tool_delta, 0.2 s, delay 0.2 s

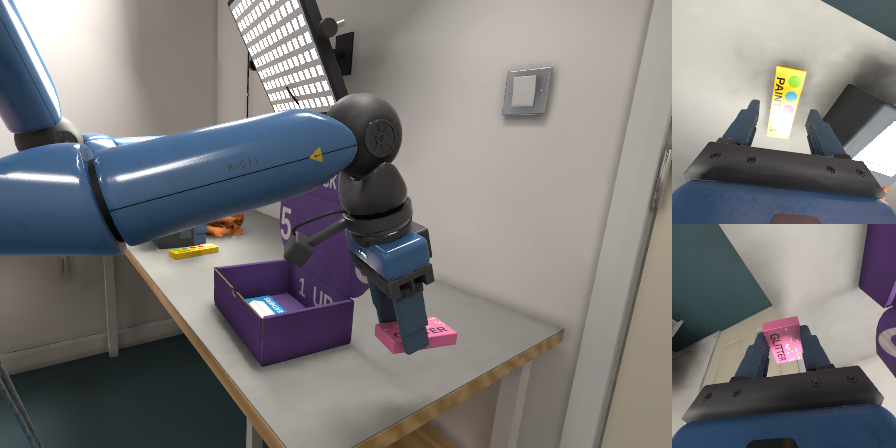R 89 201 411, 29 94 19, -38 -6 92, 44. L -357 262 982, 0 100 0, -74 0 67, 66. Base. Camera 311, 1 20 98, 100 -7 0

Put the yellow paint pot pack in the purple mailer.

R500500500500500500498 L497499510499500500499 B500500500
